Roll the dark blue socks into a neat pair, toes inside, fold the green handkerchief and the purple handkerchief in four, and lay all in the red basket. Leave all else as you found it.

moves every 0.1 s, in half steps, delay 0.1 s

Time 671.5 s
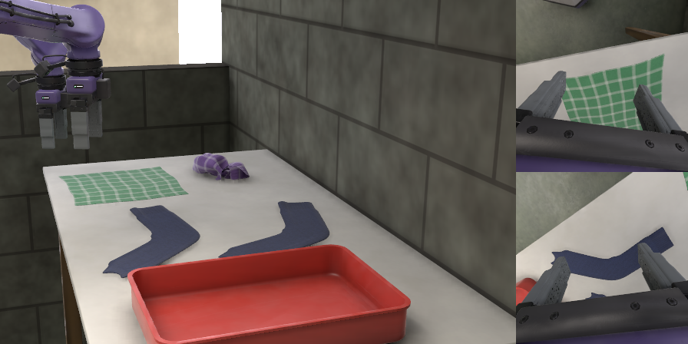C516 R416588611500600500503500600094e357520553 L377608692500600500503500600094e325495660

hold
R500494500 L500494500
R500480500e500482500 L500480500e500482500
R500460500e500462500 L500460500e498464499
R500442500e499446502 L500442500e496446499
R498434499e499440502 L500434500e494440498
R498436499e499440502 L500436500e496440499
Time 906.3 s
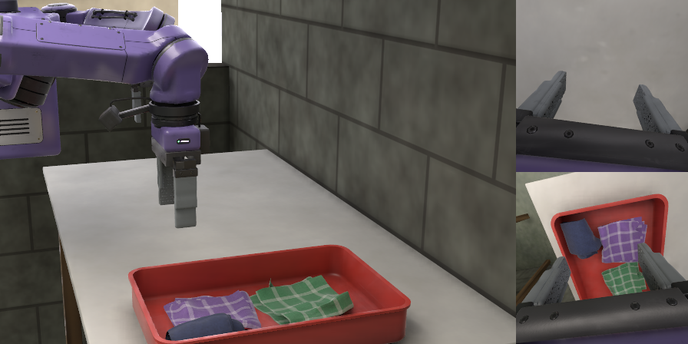C516 R470589505500600500467500594093e389525484 L440594692500600500594500533094e372540741

R500500500
hold
hold
hold
hold
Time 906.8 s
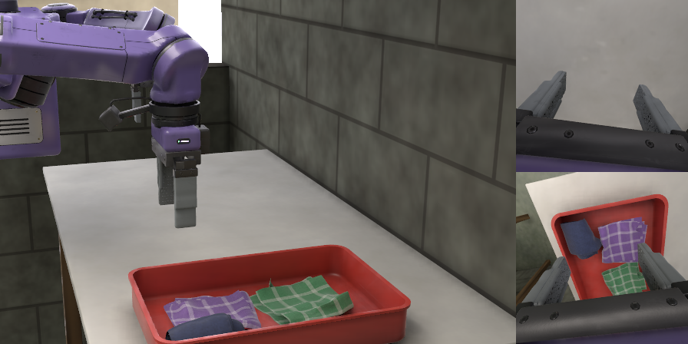C516 R470589505499600500467500594093e390524484 L440594692500600500594500533094e372540741

hold
hold
hold
hold
hold
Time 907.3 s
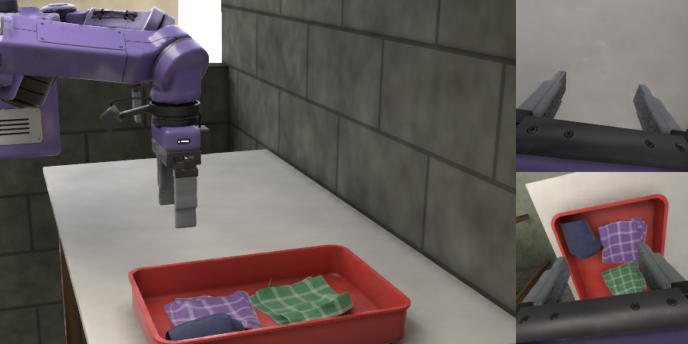C516 R470589505499600500467500594093e390524484 L440594692500600500594500533094e372540741

done
